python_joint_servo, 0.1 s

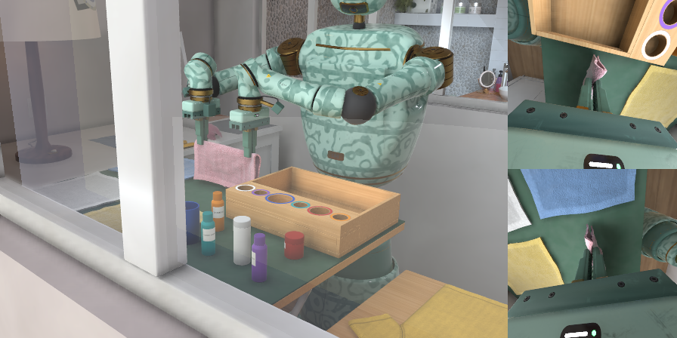R joints 64 47 -49 108 130 -143 15, 462 -268 137, 0 0 -100, -100 -1 0, 4. L joints 81 -5 -72 75 117 -130 31, 460 -79 135, 0 -1 -100, 100 -1 0, 6. Torso joints 347. Base. Camera 1484 852 517, -71 -64 -30, -67 74 1
right.servo_j([1.117, 0.828, -0.856, 1.880, 2.262, -2.497, 0.265])
right.gripper.move(0.004)
left.servo_j([1.421, -0.084, -1.264, 1.307, 2.046, -2.264, 0.548])
left.gripper.move(0.006)
torso.move(0.347)
base.move(0.000, 0.000, 0.000)

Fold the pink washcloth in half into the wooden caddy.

right.servo_j([1.233, 0.862, -0.943, 1.879, 2.324, -2.461, 0.266])
right.gripper.move(0.000)
left.servo_j([1.464, -0.087, -1.247, 1.304, 2.118, -2.313, 0.587])
left.gripper.move(0.007)
torso.move(0.348)
